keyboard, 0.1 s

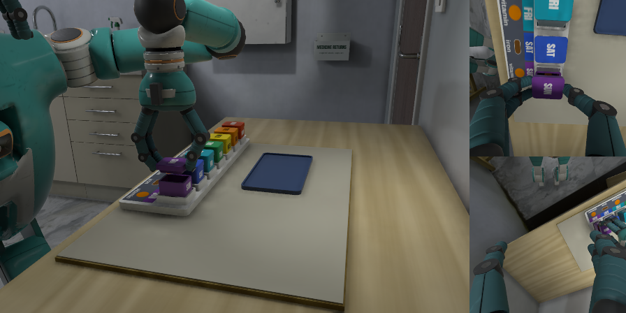R -320 3 468, 0 100 0, 68 0 73, 126, tips 0 -75 146, 12 74 147, -12 74 147. L -108 218 609, 0 100 0, 96 0 -28, 43, tips 0 30 145, 12 -30 147, -12 -30 146. Base. Camera 310, -1 33 94, 100 3 0

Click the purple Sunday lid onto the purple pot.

L> d1 f4 x15
